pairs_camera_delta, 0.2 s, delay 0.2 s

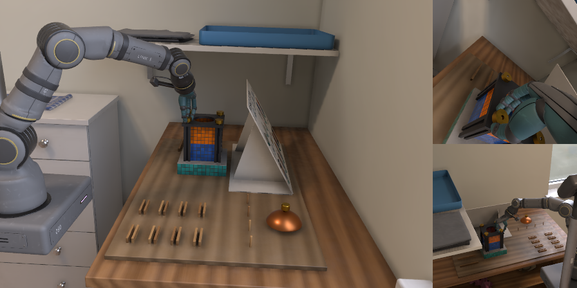R -92 -82 1245, -4 94 33, 35 -29 89, 19, tips 12 23 104, 20 53 105, 6 55 105. Base. Camera 1344, 3 -94 -34

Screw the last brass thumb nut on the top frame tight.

position x=+0 y=+0 z=-1 rotation rx=-1.8 ry=+47.0 rz=+16.0 grip=-16 thumb thumb_x=+1 thumb_y=+8 thumb_z=-2 index index_x=-1 index_y=-7 index_z=-2 middle middle_x=-1 middle_y=-5 middle_z=-2 | base forward=+0 left=+0 turn_left=+0.0
